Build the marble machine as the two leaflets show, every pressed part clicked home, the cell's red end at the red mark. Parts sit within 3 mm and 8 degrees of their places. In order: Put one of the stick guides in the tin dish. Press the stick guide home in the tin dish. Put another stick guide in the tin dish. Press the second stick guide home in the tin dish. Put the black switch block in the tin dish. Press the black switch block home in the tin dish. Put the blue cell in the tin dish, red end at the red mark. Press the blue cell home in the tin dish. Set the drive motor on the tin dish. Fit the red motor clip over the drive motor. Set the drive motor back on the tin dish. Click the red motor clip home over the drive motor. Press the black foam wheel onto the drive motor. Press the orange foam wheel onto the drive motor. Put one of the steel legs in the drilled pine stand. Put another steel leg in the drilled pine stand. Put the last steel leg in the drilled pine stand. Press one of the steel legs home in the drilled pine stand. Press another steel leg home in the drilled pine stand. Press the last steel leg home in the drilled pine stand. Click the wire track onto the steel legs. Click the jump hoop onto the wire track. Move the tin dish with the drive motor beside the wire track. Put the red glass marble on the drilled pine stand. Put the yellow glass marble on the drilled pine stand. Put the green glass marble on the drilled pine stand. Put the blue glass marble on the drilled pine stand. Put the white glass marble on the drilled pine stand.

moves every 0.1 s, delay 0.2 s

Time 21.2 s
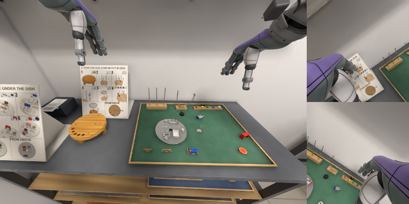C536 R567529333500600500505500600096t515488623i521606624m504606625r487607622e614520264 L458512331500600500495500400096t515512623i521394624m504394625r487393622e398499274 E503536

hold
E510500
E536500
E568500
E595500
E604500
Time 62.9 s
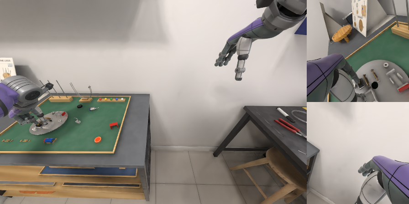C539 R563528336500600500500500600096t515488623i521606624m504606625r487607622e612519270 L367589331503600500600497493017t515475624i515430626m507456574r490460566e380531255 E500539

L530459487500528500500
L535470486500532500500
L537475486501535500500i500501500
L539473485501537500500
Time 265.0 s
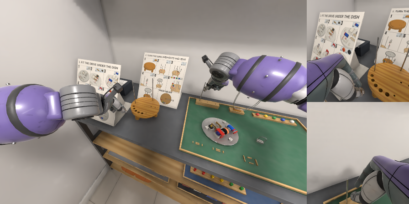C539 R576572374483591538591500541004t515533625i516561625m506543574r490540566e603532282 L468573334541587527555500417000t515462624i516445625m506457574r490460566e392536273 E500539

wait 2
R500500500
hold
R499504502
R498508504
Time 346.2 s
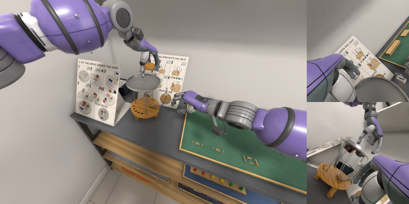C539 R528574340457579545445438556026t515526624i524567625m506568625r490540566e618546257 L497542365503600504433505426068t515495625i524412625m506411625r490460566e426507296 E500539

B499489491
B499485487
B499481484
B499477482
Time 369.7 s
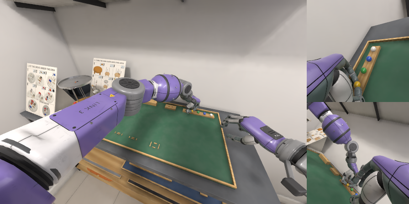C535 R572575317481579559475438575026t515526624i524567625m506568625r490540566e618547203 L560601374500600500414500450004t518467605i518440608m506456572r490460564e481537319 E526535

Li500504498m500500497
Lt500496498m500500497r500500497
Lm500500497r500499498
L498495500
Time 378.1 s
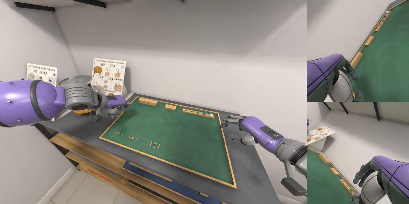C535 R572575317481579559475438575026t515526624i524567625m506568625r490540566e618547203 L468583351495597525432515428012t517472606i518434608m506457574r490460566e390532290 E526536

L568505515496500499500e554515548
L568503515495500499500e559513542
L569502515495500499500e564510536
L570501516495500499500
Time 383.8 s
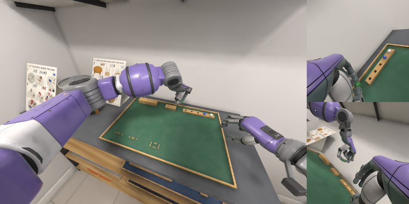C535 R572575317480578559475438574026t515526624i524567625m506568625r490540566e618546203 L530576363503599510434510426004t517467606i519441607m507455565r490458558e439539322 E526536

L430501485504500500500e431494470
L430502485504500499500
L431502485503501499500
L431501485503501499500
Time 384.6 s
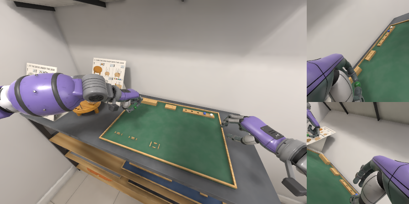C535 R572575317480578559475438574026t515526624i524567625m506568625r490540566e618546203 L471576350506597524433522429004t517467606i519441607m507455565r490458558e386529284 E526536

L433501485504501499500e483474437
L439501487504501499500e491472446
L445501489503500499500e496481456
L445500491503499500500e496505457
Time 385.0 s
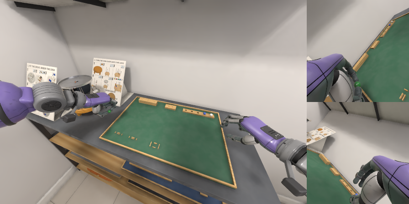C535 R572575317481578559475438574026t515526624i524567625m506568625r490540566e618546203 L439577343508595531433528431004t517467606i519441607m507455565r490458558e378517257 E526535

L442500493504500500500e496529458
L439502494503501499500
L437503500502501499500
L439504506502501499500
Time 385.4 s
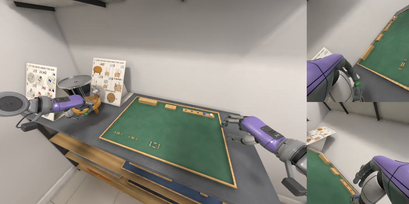C535 R572575317481578559475438574026t515526624i524567625m506568625r490540566e618546203 L413577341510593536434533432004t517467606i519441607m507455565r490458558e377526239 E526536

L444505510502501500500
L451505514
L464505522
L474505531501500501500
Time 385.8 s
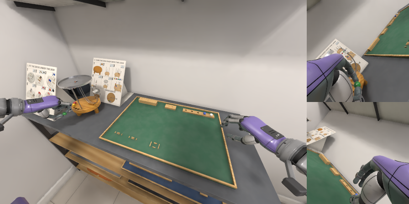C535 R572575317481578559475438574026t515526624i524567625m506568625r490540566e618546203 L390579346511592538434535434004t517467606i519441607m507455565r490458558e377537240 E526536

L479506536
L482506535501500500500
L488504526
L493502516
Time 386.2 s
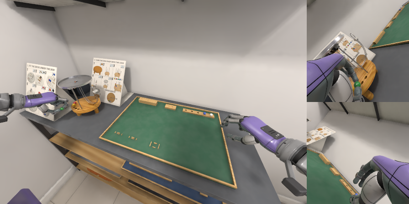C535 R572575317481579559475438575026t515526624i524567625m506568625r490540566e618546203 L382581358512591539433536435004t517467606i519441607m507455565r490458558e378539256 E526536

L497501507
hold
L499500500
hold
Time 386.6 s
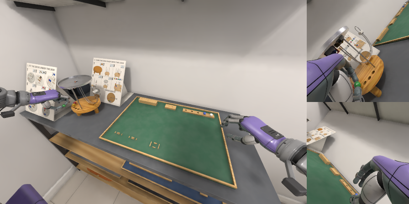C535 R572575317481579559475438575026t515526624i524567625m506568625r490540566e618546203 L380582363511591539433536435004t517467606i519441607m507455565r490458558e378539261 E526536

L501500501
L505501504
L509503507
L512505512
L513507514
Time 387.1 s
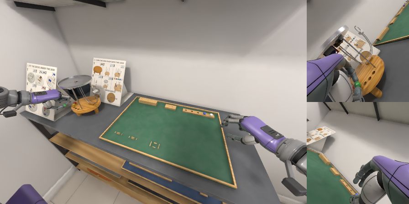C535 R572575317481579559475438575026t515526624i524567625m506568625r490540566e618546203 L383582365511591539433536435004t517467606i519441607m507455565r490458558e379538262 E526536

L510509511
L505509508
L502507504t501497499
L501504502t501498499i500503499
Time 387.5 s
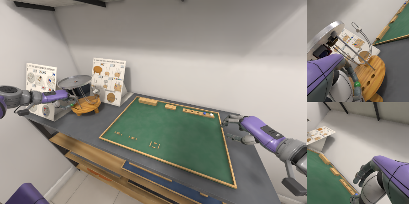C535 R572575317481579559475438575026t515526624i524567625m506568625r490540566e618546203 L386586369511591539433536435004t517467606i519441607m507455565r490458558e380538267 E526536

L500502500t500499500i500501500
Lt500501500i500499500
Lt499502500i500498500
Lt500503500i500498499
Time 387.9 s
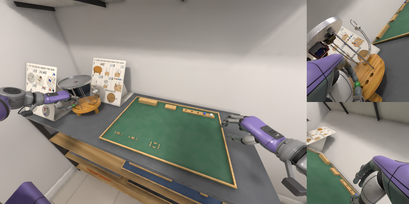C535 R572575317481579559475438575026t515526624i524567625m506568625r490540566e618546203 L386587370511591539433536435005t517468607i518439608m507455565r490458558e380538268 E526536

Lt500503500i500498500
Lt500504500i500497500
hold
hold
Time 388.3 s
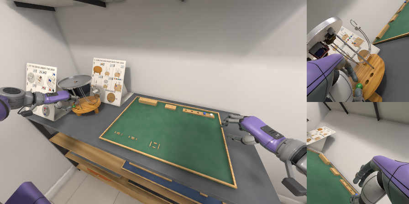C535 R572575317481579559475438575026t515526624i524567625m506568625r490540566e618546203 L386587370511591539433536435009t517471606i518437608m507455565r490458558e380538268 E526536

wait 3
L500497499t500499500
L499494497
L498491495i500499500m500501504r500501503
L495489492i499499500m500500506r500501505
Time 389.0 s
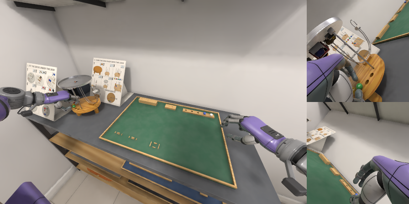C535 R572575317481579559475438575026t515526624i524567625m506568625r490540566e618546203 L386586370511591539433536435012t517472606i518436608m507455565r490458558e380538267 E526536

L491490484m500501507r500501506
L489492475m500500505r500501505
L498493466m500500504
L511493459499500500500r500500502
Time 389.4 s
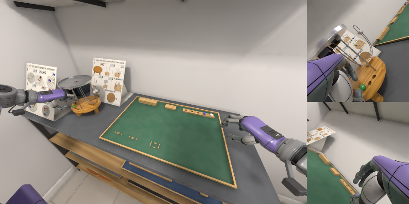C535 R572575317481579559475438575026t515526624i524567625m506568625r490540566e618546203 L384582364511591539433536435011t517472606i517435608m507456571r490459563e378538260 E526536

L525493459
L537493463498500500500t500501500i500499500
L549494473498500500500
L560495482498500500500
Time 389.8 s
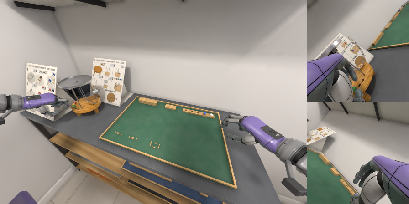C535 R572575317481578559475438574026t515526624i524567625m506568625r490540566e618546203 L393578346510592538433535434011t517472606i517434608m507456574r490460566e377537241 E526535

L565497491498500500500
L564499497497500500500e499467516
L556502502497500500500e501466529
L549504505497500500500e503468535
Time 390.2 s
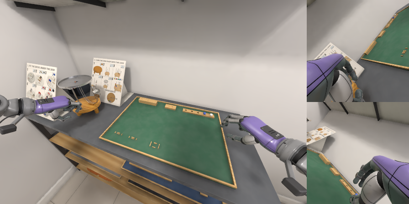C535 R572575317481579559475438575026t515526624i524567625m506568625r490540566e618546203 L416577341509593536434532432013t517473606i517434608m507456574r490460566e376524240 E526536

L546505507497500500500e504480537
L549505508497500500500e503505538
L551505510497500500500
L554505512497499500500
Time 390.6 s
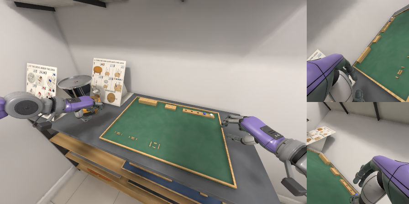C535 R572575317481579559475438575026t515526624i524567625m506568625r490540566e618546203 L441579343508595530433527431013t517473606i517434608m507456574r490460566e378517256 E526535

L561506513496499501500
L565507513496499501500
L566507514496499501500
L566507513496500501500
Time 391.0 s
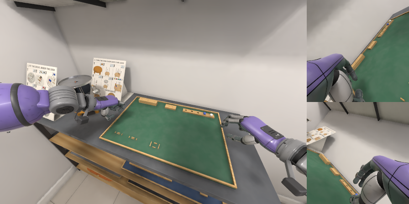C535 R572575317481579559475438575026t515526624i524567625m506568625r490540566e618546203 L463582347507597525433523429013t517473606i517434608m507456574r490460566e384528280 E526535

L566506513496500501500e548519557
L568505513496500501500e555515553
L568504513496500501500e558511546
L567503512496500501500
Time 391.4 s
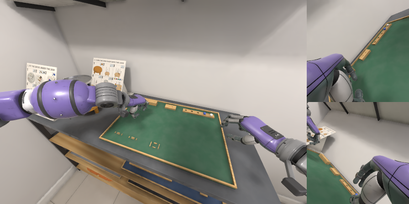C535 R572575317481579559475438575026t515526624i524567625m506568625r490540566e618546203 L492585353505598519433517428013t517473606i517434608m507456574r490460566e405537306 E526536

L567501513496500501500
L568500513496500501500
L567500513496500501500e567502518
L568500513496500501500e571498512
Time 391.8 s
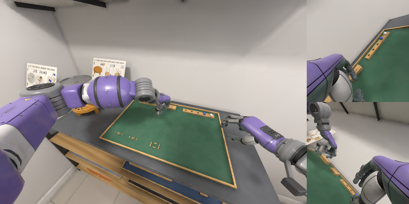C535 R572575317481579559475438575026t515526624i524567625m506568625r490540566e618546203 L521586359503599512433511426013t517473606i517434608m507456574r490460566e433541320 E526535

L567501514496499501500e573496505
L565503513497500500500
L561507512497500500500
L555511512497500500500
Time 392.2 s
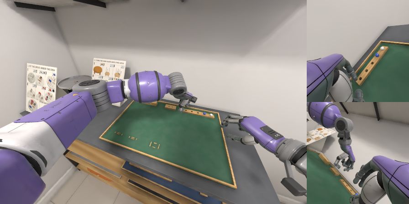C535 R572575317481579559475438575026t515526624i524567625m506568625r490540566e618546203 L554586364501600504433504426013t517473606i517434608m507456574r490460566e465540322 E526536

L546517511498500500500
L535522509499500500500
L519517505
hold
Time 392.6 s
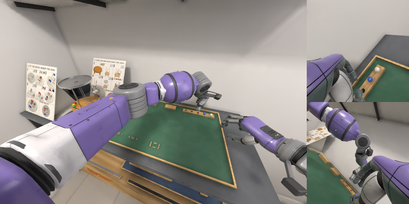C535 R572575317481579559475438575026t515526624i524567625m506568625r490540566e618546203 L574593368499600499433499425013t517473606i517434608m507456574r490460566e493541312 E526536

hold
L499501502
hold
hold
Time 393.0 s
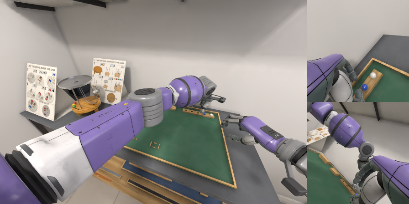C535 R572575317481579559475438575026t515526624i524567625m506568625r490540566e618546203 L576595369500600500433500425013t517473606i517434608m507456574r490460566e496541311 E526536

L500503500
L501506499
L503511498
L503514498
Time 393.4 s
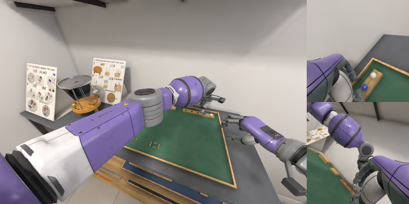C535 R572575317481579559475438575026t515526624i524567625m506568625r490540566e618546203 L576596369500600500433500425013t517473606i517434608m507456574r490460566e496542311 E526535

L502513498
L501509499
hold
L501501500
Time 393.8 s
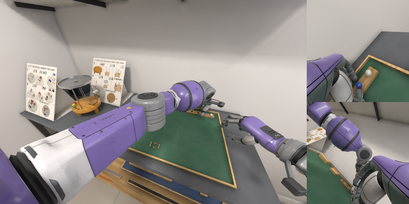C535 R572575317481579559475438575026t515526624i524567625m506568625r490540566e618546203 L577601368500600500433500425013t517473606i517434608m507456574r490460566e498544309 E526536

Lt500497500i500502500
Lt500495500i500504500
hold
Li500504501
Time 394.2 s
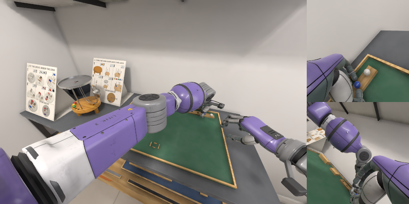C535 R572575317481579559475438575026t515526624i524567625m506568625r490540566e618546203 L577601368500600500433500425009t517470606i518436607m507456574r490460566e499544308 E526536

Li500504501
Lt500498500i500504500
Lt500502500i500501500
Lt501499499i501502499m500500499
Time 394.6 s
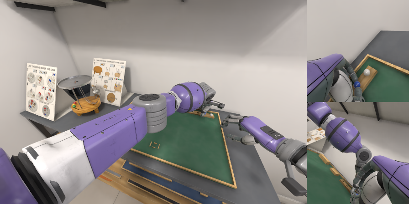C535 R572575317481579559475438575026t515526624i524567625m506568625r490540566e618546203 L577601368500600500433500425005t517468607i518440608m507456574r490460566e499544308 E526536

L500500500t501498498i501503498m500500497r500500497
L500494500
L500488499t500497499i500504499m500500497r500500497
L500490500m500500497r500500497
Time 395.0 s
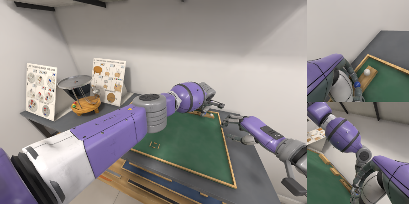C535 R572575317481579559475438575026t515526624i524567625m506568625r490540566e618546203 L577601368500600500433500425004t518467606i519440607m507456572r490460564e498544309 E526535

Lm500500497
L500500500t500497499m500500497r500500497
Li501504498m500500497r500500497
L499498500
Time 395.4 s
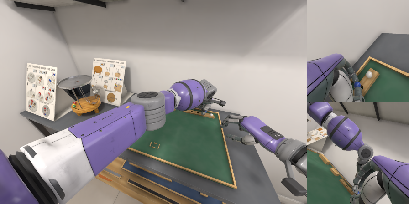C535 R572575317481579559475438575026t515526624i524567625m506568625r490540566e618546203 L577598368500600500433500425004t518467606i518441608m507456569r490459561e498543309 E526535

L496491499m500500497r500499498
L492481499500499500500
L484465498500498499500e469485519
L476453496e459479522
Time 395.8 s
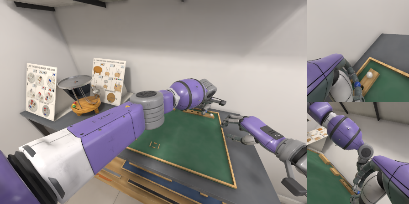C535 R572575317481579559475438574026t515526624i524567625m506568625r490540566e618546203 L575594367500600500434500425004t518467606i519441608m507456565r490459557e494542312 E526536

L462459493500498499500e449482523
L451471491500496498500
L441486490499496498500
L435495489499496498500
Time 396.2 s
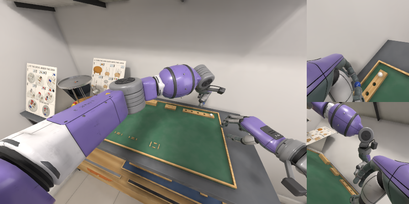C535 R572575317480578559475438574026t515526624i524567625m506568625r490540566e618546203 L563579365502600502436503423003t518467606i519441608m507456564r490458557e471535322 E526535

L431500487500495498500e427503500
L431501487500495498500e429500493
L431501487499495498500e430500486
L431501488499495498500e434499480
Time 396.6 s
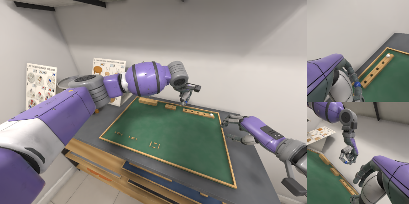C535 R572575317480578559475438574026t515526624i524567625m506568625r490540566e618546203 L531576360507600504443507418003t518467606i519441608m507456564r490458557e440536322 E526535

L431501488500495498500
L432501488500495498500
L432500488500495498500
L431500488500496498500
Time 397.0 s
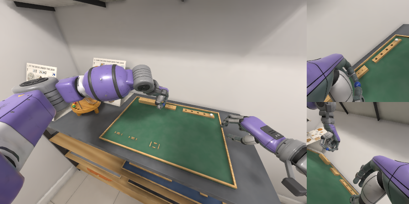C535 R572575317480578559475438574026t515526624i524567625m506568625r490540566e618546203 L502576354510599505450509414003t518467606i519441608m507456564r490458557e411535311 E526536

L431500488499496498500
L431501488500495498500
L433501488500495498500
L431500488500495497500
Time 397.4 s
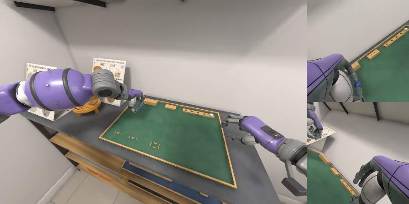C535 R572575317480578559475438574026t515526624i524567625m506568625r490540566e618546203 L472576349513599507456512411003t518467606i519441608m507456564r490458557e389530288 E526535

L431500488500495497500e476483435
L432501488500495498500e483486438
L432502488500495498500e491487445
L431504489500494497500e496488451
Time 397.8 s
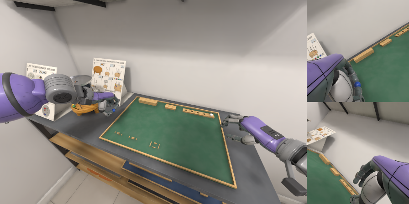C535 R572575317480578559475438574026t515526624i524567625m506568625r490540566e618546203 L446576344517598508463514408003t518467606i519441608m507456564r490458557e378523260 E526536

L433504493501493496500e498497458
L437504498502492496500e499509469
L439504504502491495500
L445505509502490494500
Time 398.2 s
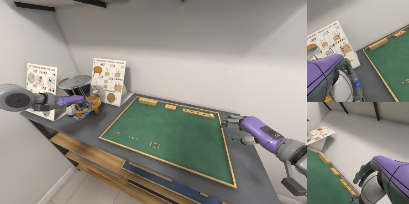C535 R572575317481578559475438574026t515526624i524567625m506568625r490540566e618546203 L413578341521597512475518405003t518467606i519441608m507456564r490458557e377522242 E526536

L454506515502490494500
L465506522502492495500
L472507529501493496500
L477507531501493496500
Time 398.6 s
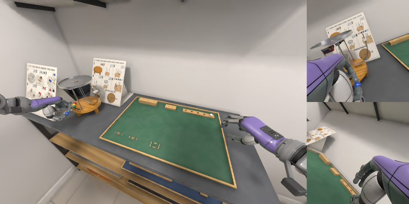C535 R572575317481578559475438574026t515526624i524567625m506568625r490540566e618546203 L395580346528594518489522403003t518467606i519441608m507456564r490458557e376529242 E526536

L483505525501494497500
L490503516501497499500
L496501508501498500500
hold
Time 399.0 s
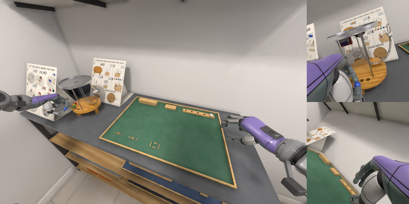C535 R572575317481579559475438575026t515526624i524567625m506568625r490540566e618546203 L386582357531592522498523403003t518467606i519441608m507456564r490458557e376532251 E526536

hold
L502501504
L505502509
L508505514
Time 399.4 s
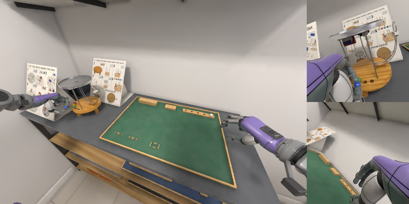C535 R572575317481579559475438574026t515526624i524567625m506568625r490540566e618546203 L386582359531592523499524403003t518467606i519441608m507456564r490458557e377532252 E526536

L510507517
L509509514
L507510508
L504508504
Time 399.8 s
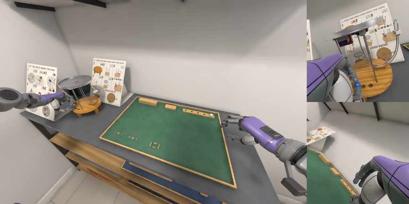C535 R572575317481579559475438575026t515526624i524567625m506568625r490540566e618546203 L389585365531592522499524403003t518467606i519441608m507456564r490458557e377532259 E526536

L501505501t500498499i500503499r500499500
L500503500t500499500i500501500
Lt500501500i500499500r500501500
Lt500502500i500499500r500501500
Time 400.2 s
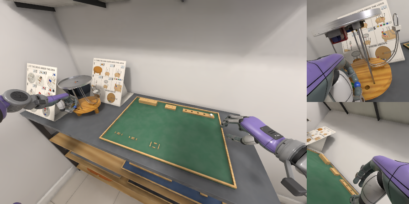C535 R572575317481579559475438575026t515526624i524567625m506568625r490540566e618546203 L390588366531592523499524403004t518467606i518440608m507456564r490458557e378532260 E526536

Lt500502500i500498499
Lt500503500i500498499
Lt500504500i500496500
Li500497500
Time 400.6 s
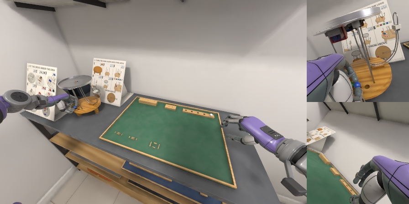C535 R572575317481579559475438575026t515526624i524567625m506568625r490540566e618546203 L390588366531592523499524403007t518469606i518439608m507456564r490459557e378532260 E526536

hold
Lt500499500i500499500m500501504r500501503
Lt500499500
Lm500500503r500500503
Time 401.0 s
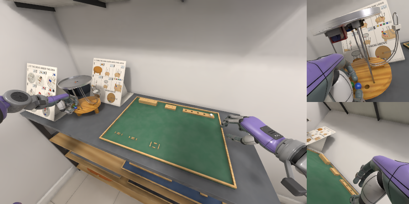C535 R572575317481579559475438575026t515526624i524567625m506568625r490540566e618546203 L390588366531592523499524403012t518473606i518435607m507456565r490459558e378532260 E526536

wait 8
Lm500500502r500500501
Lm500500504r500501503
hold
Lm500500503r500500503
